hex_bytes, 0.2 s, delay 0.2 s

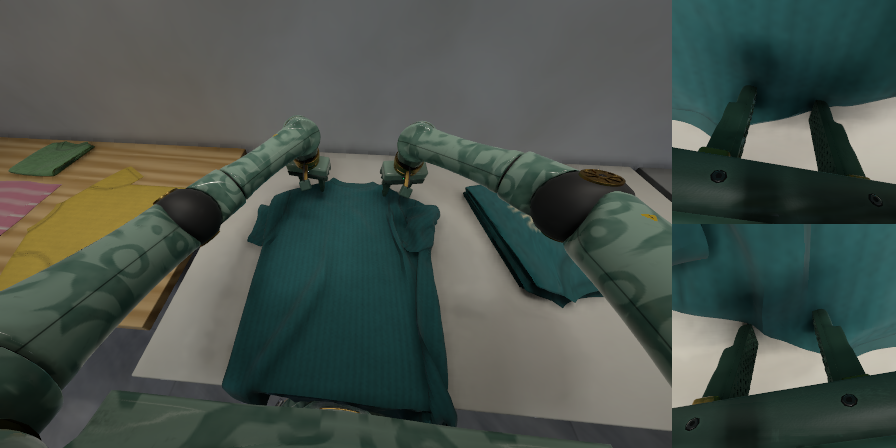R 177 472 502, -1 96 27, -100 0 -6, 46. L -69 472 528, 5 96 27, -98 -1 22, 44. Base. Camera 489, 0 78 62, 100 0 0

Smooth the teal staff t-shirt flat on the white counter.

8498167F880080080094F83B7EF7FF800800800922800800800
